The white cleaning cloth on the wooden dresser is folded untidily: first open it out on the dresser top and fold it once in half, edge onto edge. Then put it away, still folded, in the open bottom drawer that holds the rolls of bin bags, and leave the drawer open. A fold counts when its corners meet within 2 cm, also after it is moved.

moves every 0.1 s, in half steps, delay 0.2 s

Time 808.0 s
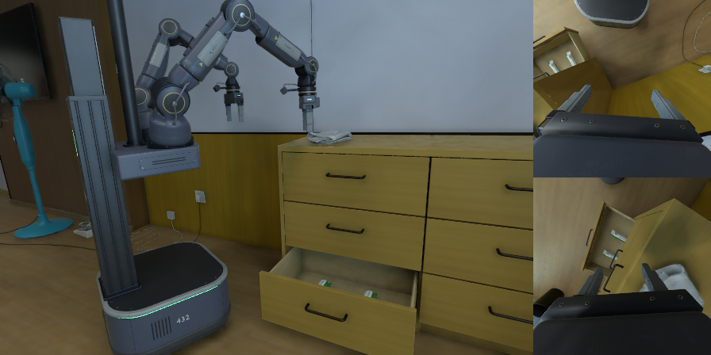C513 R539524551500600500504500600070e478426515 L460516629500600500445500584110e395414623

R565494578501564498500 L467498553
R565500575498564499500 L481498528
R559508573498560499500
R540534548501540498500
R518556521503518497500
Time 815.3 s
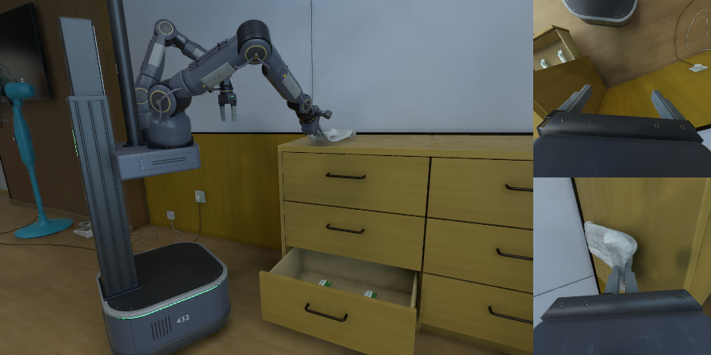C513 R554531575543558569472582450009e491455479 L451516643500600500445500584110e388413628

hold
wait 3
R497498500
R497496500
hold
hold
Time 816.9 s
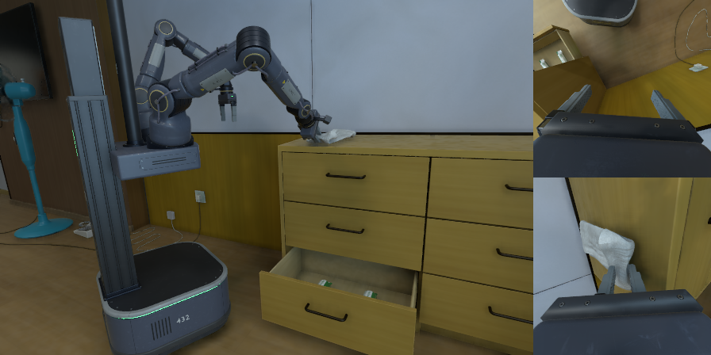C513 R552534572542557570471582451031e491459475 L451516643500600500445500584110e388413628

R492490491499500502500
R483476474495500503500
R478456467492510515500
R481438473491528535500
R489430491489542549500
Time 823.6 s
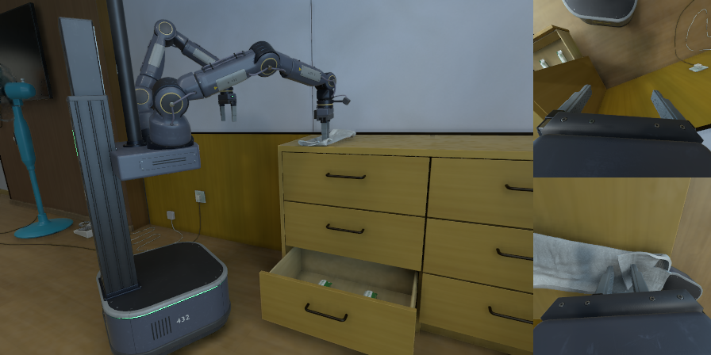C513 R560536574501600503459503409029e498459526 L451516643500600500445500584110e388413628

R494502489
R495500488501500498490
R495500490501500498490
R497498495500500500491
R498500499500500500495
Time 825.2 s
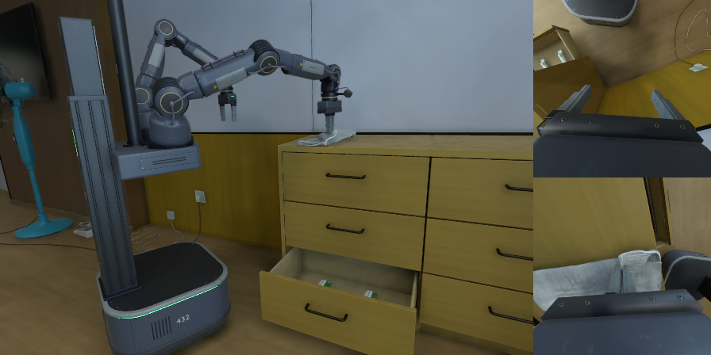C513 R564529568502600500425502433003e497458526 L451516643500600500445500584110e388413628

R519496466532570515500
R516500466543564521500
R514504472548558524500
R515506471553556525500
R515508471551556526500
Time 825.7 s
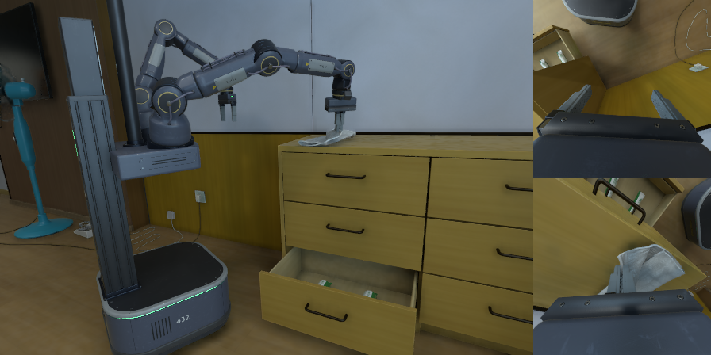C513 R571527559498597524400499494003e500460515 L451516643500600500445500584110e388413628

R515514465543558527500
R516518463529558528500
R513524464512552526500
R509526471494538522500
R503518481491522513500
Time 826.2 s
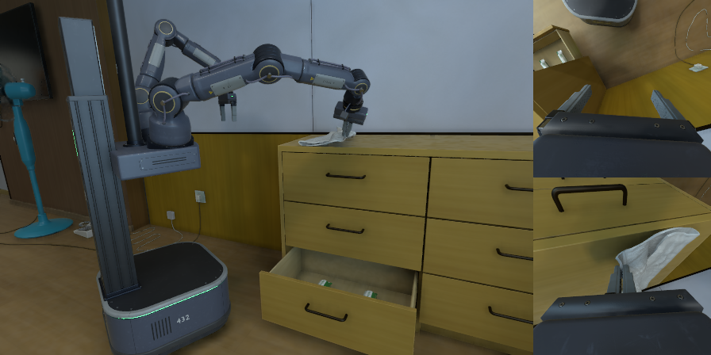C513 R575530550500579561413470540003e501467496 L451515643500600500445500584110e388413628

hold
hold
hold
hold
hold
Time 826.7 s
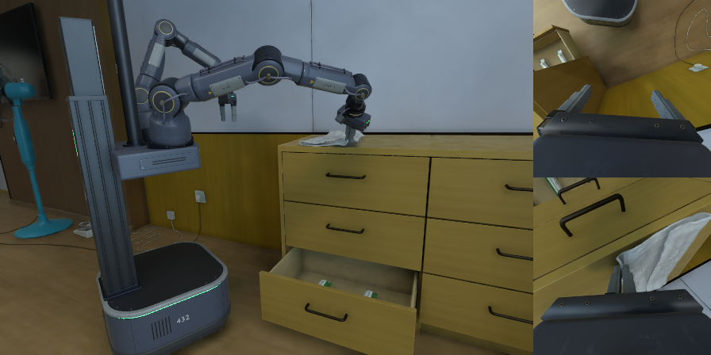C513 R577534546503581559426462556003e501468496 L451516643500600500445500584110e388413628

R499498502500500500533
hold
R497498500
hold
hold
hold
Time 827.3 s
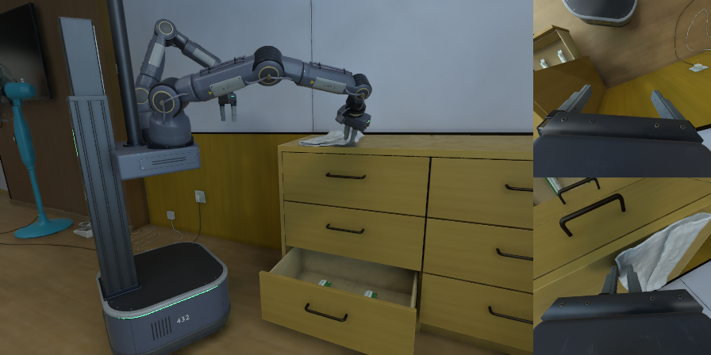C513 R577534546503581558426462556023e501468496 L451516643500600500445500584110e388413628

R500494500497500497500
R508474497492500491500
R516454500482498484500
R510442528466494481500
R498446560454494483500
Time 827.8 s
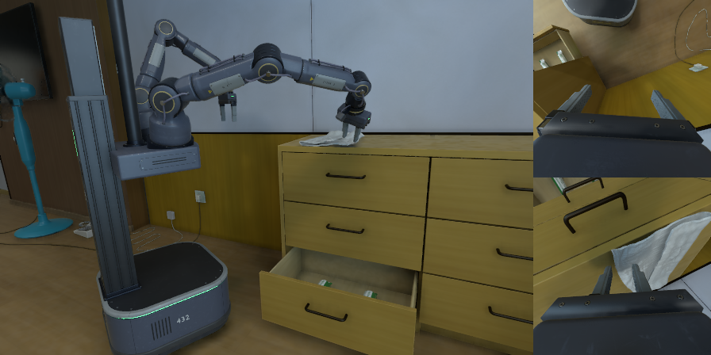C513 R578531545506583555424468557036e500466496 L451516643500600500445500584110e388413628

R492454586458496484500
R493466600469498484500
R496488602489500485500
R496500614503504487500
R496510608511506488500
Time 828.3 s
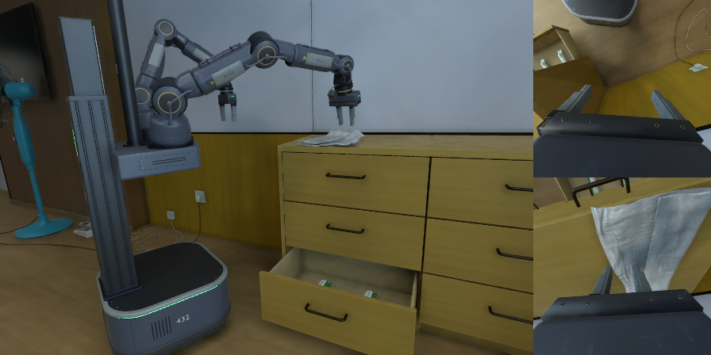C513 R579520565518595527420498560036e497453515 L451516643500600500445500584110e388413628

R497508601512504489500
R497508582512502492500e502524534
R497504558508502494500e502520523
R496500531505502497500
hold
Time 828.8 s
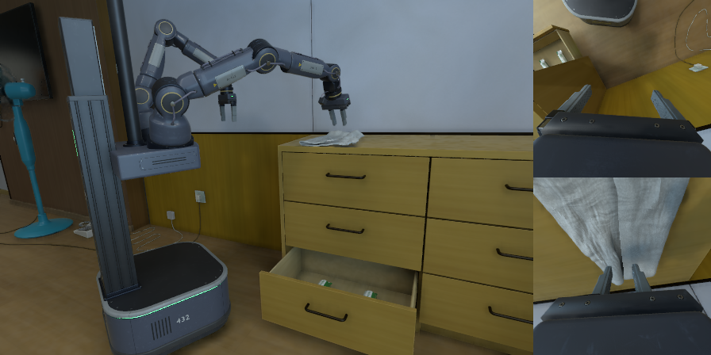C513 R578523590527590534422500562036e496456528 L451516643500600500445500584110e388413628

hold
hold
hold
R491522495495500503500
R485544490492500506500
R481558489489500509500
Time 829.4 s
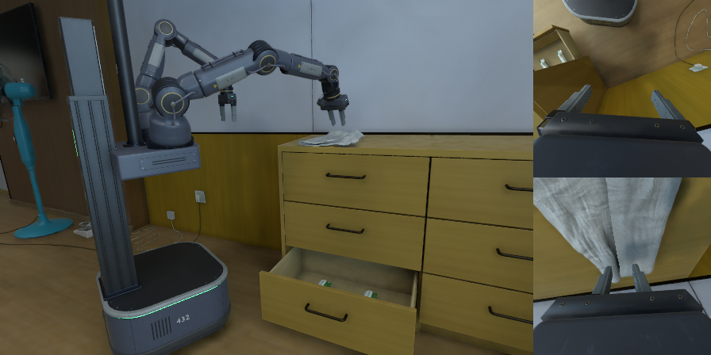C513 R578523593528589535422500563036e496457530 L451516643500600500445500584110e388413628

R481558486486500509500
R484548491491500508500
R488530492493500505500
R492514493
hold
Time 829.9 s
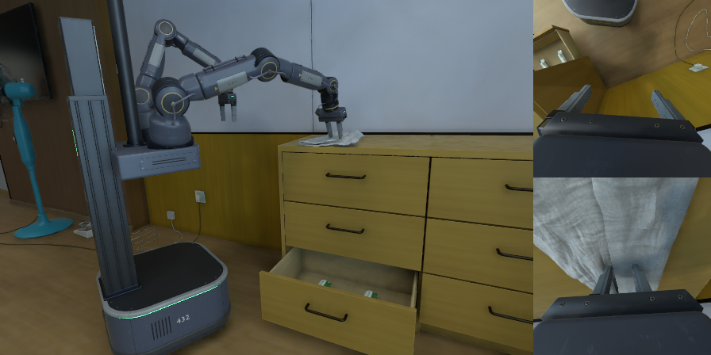C513 R574537590521594527422500563036e498463533 L451516643500600500445500584110e388413628

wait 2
R496502499499500502490
R493504502499500502490
R489504506500500500490
R485502508500500500490
R485502508500500500490
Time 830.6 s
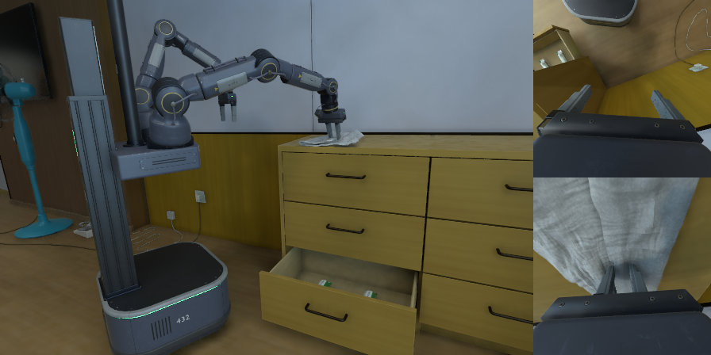C513 R573538590521595525422500563026e498464533 L451516643500600500445500584110e388413628

R489504506500500500491
R493504505500500500492
R496504502500500500495
R496504502500498500495
hold
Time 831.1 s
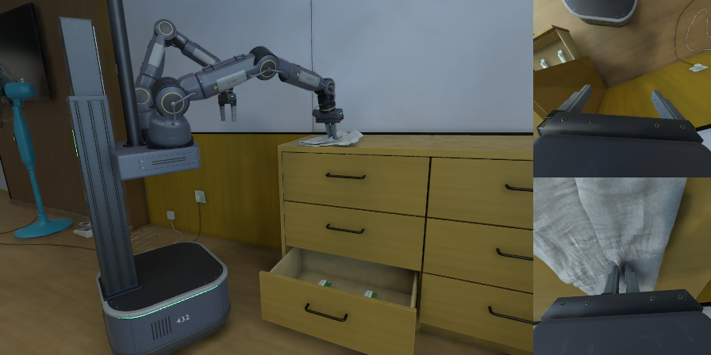C513 R571538592521594525422501563006e497461533 L451516643500600500445500584110e388413628

hold
R489486506484500497500
R478468516468500491500
R464452529456500483500
R455448533452502479500
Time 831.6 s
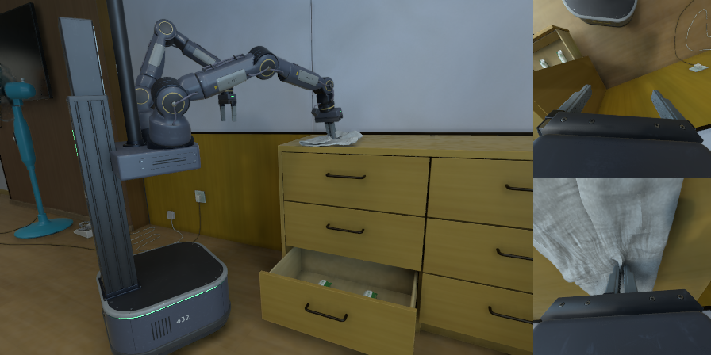C513 R570536593522596518422507562006e496461535 L451516643500600500445500584110e388413628

R446454540452504476500
R442470545456504475500
R437488548461502474490
R438508547466502475500
R439526545473502479500
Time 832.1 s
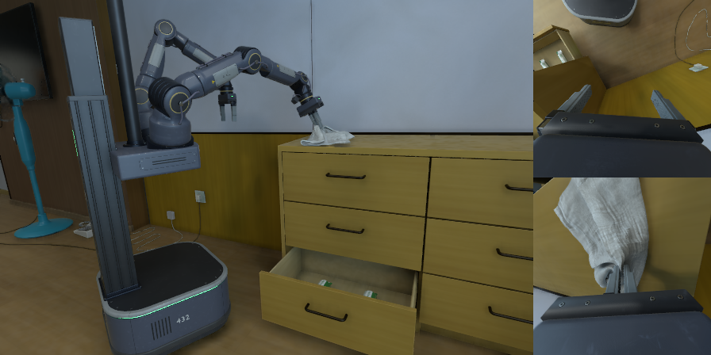C513 R558526603541589479429546553006e482455558 L451516643500600500445500584110e388413628

R445534542482500484500
R457532531489500491500
R469526523495500496500
R482516511
hold
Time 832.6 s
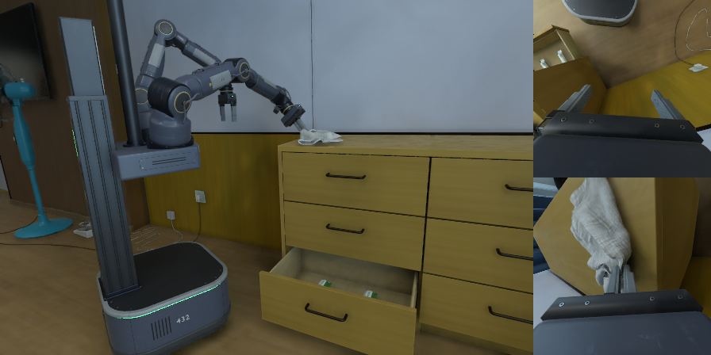C513 R544533614553577463437564544005e470462574 L451516643500600500445500584110e388413628

hold
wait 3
R501498496
hold
hold
hold
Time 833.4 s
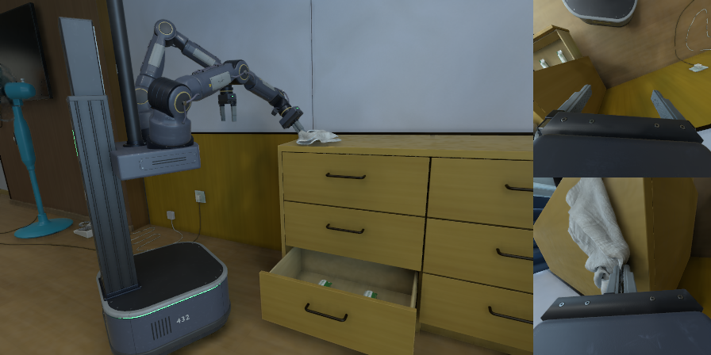C513 R543535615553577463437564544005e469464575 L451516643500600500445500584110e388413628

R498498499500500500531
hold
hold
hold
hold
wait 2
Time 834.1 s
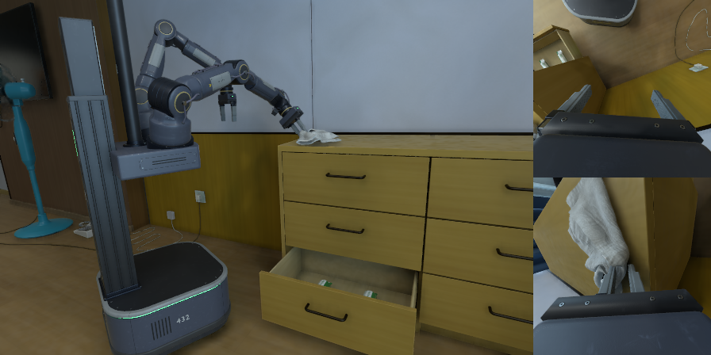C513 R543535615553577463437564544029e469464575 L451516643500600500445500584110e388413628

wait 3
R493488502
R484466510
R482444500508502509500
R490432475520506526500
R501434445530510539500
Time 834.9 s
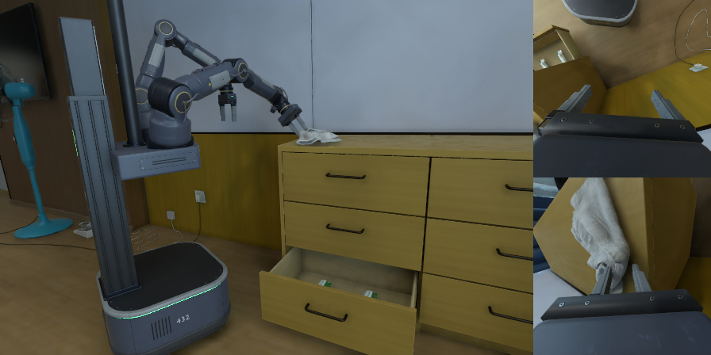C513 R541530616552577464437564544036e468462576 L451516643500600500445500584110e388413628

R508444427534514543500
R513462413534516540500
R513484403531516535500
R513502403525516530500
R512508410521516524500
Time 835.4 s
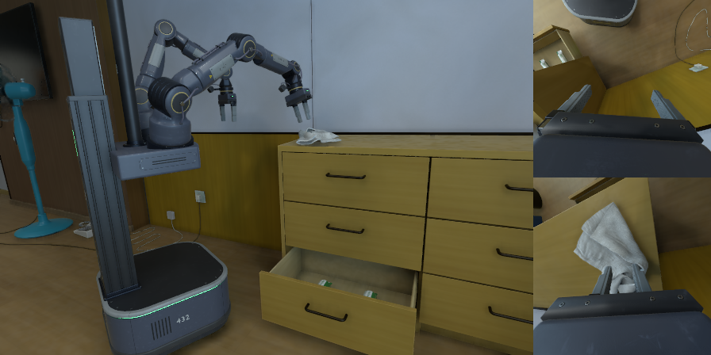C513 R542517599520597484428526564036e478444555 L451516643500600500445500584110e388413628

R512508420518514519500
R507504437512512513500
R504502461508508509500
R502502483
hold
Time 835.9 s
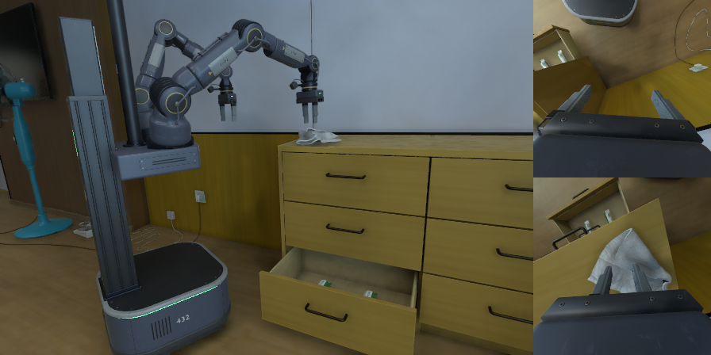C513 R545519579501600499434502575036e485439533 L451516643500600500445500584110e388413628

hold
hold
hold
R497498500
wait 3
R499502502500484500496
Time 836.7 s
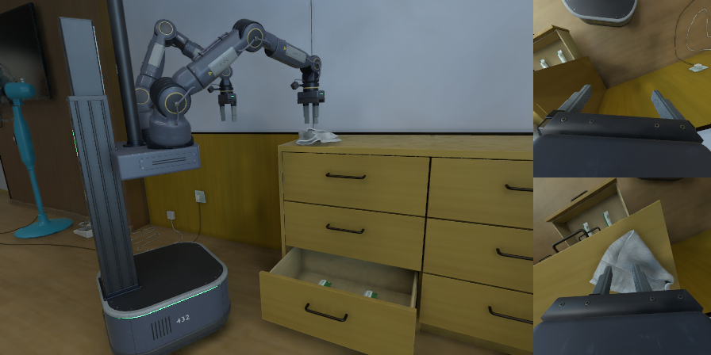C513 R545519578500600500434500575036e486439532 L451516643500600500445500584110e388413628

R499508504500464500500
R502512507500448500500
R503514508500440500500
R502516510500434500500e517524496
R502516510501432498500
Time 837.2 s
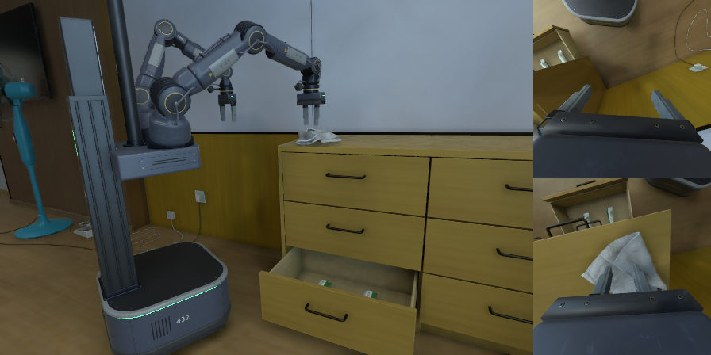C513 R546521579500600499416500554036e487440532 L451516643500600500445500584110e388413628

R502518507500432500500
R501522508500432500500
R503528508500440500500
R502532507500450500500
R499536504500470500500
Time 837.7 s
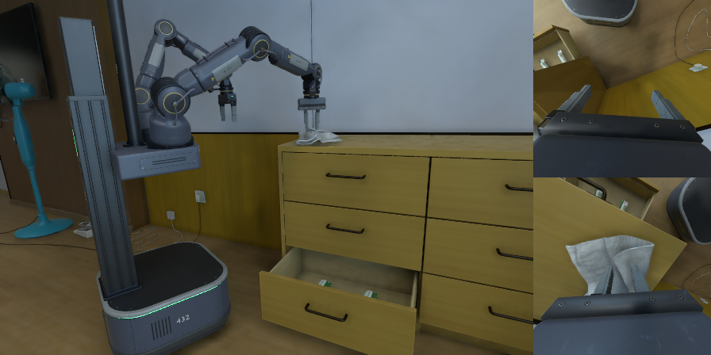C513 R547527582500600500400500495032e491446531 L451516643500600500445500584110e388413628

R499532502
R498520499
R498504499501500498500
hold
hold
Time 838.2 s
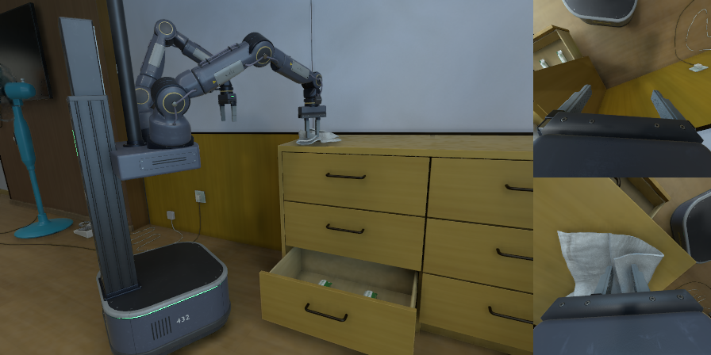C513 R547534583500600500403500477032e493450532 L451516643500600500445500584110e388413628

hold
R498500499500500500468
R496500499
R491500498
R491498498
R493498496
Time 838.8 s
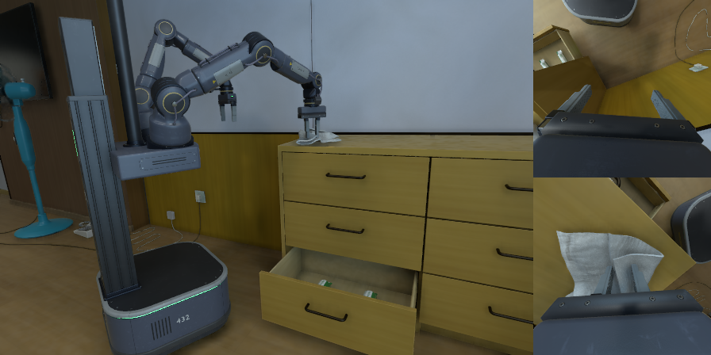C513 R547534583500600500403500477032e493450531 L451516643500600500445500584110e388413628

R494498498
hold
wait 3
R497498500500500500511
hold
hold
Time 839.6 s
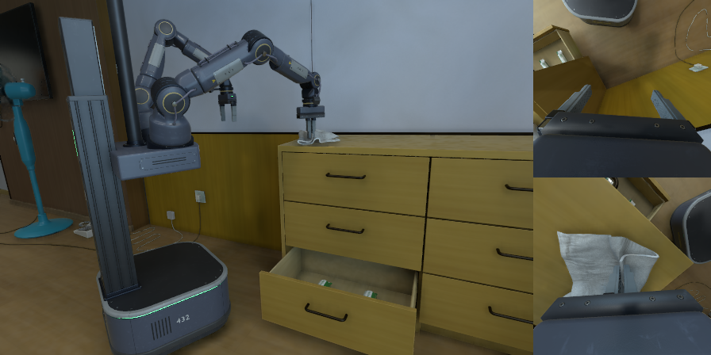C513 R546534582500600500403500477006e492449531 L451516643500600500445500584110e388413628

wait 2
R498498499
R498494499
R498490499
R498490499
R497494500
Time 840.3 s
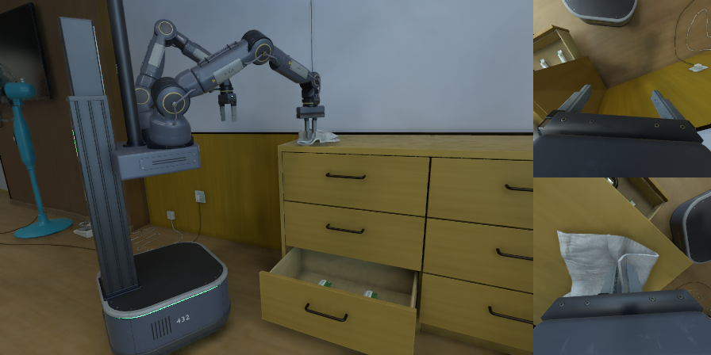C513 R546534582500600500403500477017e492449531 L451516643500600500445500584110e388413628

hold
R498498499
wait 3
R496498499500500500483
hold
R496498499
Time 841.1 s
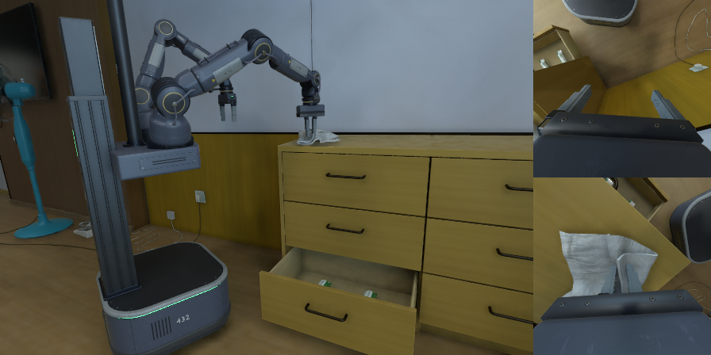C513 R546533582500600500403500477017e492448531 L451516643500600500445500584110e388413628

hold
hold
hold
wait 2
R490486499500508500500
R481472497500514500500
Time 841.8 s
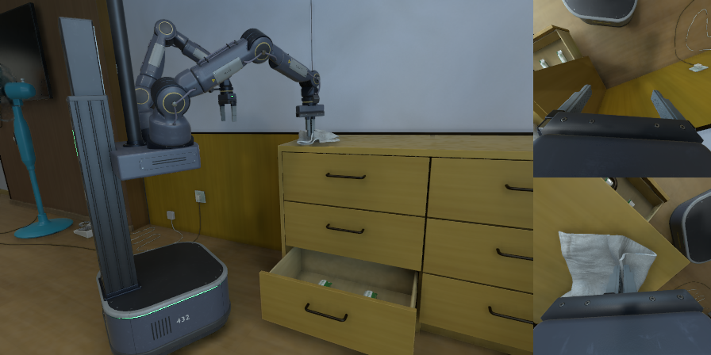C513 R545533582500600500403500477005e492448530 L451516643500600500445500584110e388413628

R480466496500514500500
R483472495500512500500
R489484498
R496494499500504500500
hold
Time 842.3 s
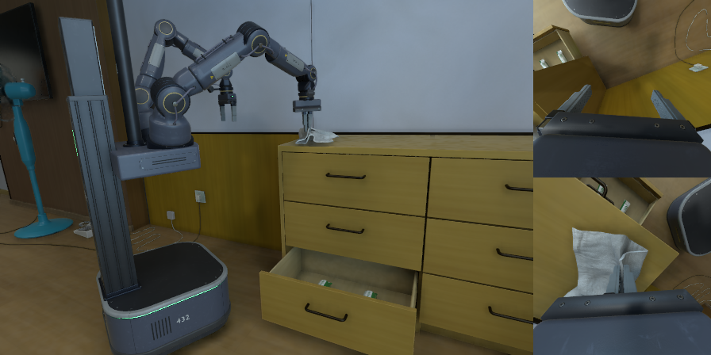C513 R541527581501600500401501487005e489443529 L451516643500600500445500584110e388413628

hold
hold
R497498500500500500535
hold
hold
R498498499
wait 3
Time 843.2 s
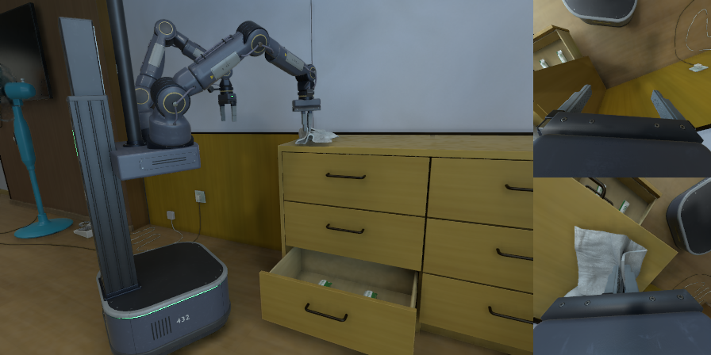C513 R541527581500600500401500487016e489442529 L451516643500600500445500584110e388413628

hold
hold
hold
hold
hold
R498498499500500500480
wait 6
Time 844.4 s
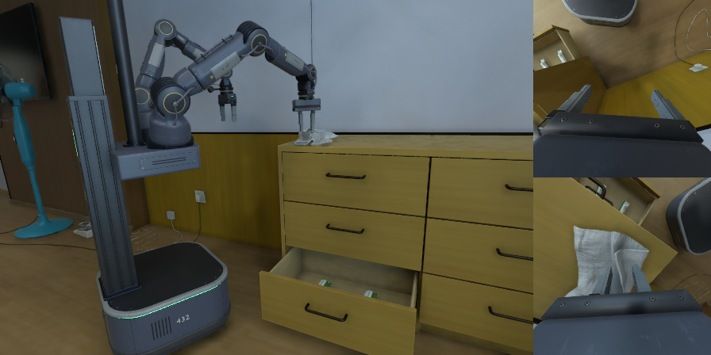C513 R541527581500600500401500488029e489442529 L451516643500600500445500584110e388413628

hold
R500498494500496500500
R505500483500492500500
R507504477500490500500
R507508477500488500500
R502512483
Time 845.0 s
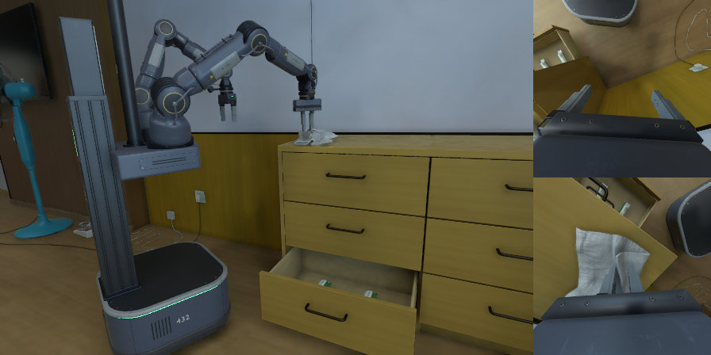C513 R542527579500600500401500484020e489442528 L451516643500600500445500584110e388413628

R495516490500496500500
R488514495
R481508494
R481502494
R487500497
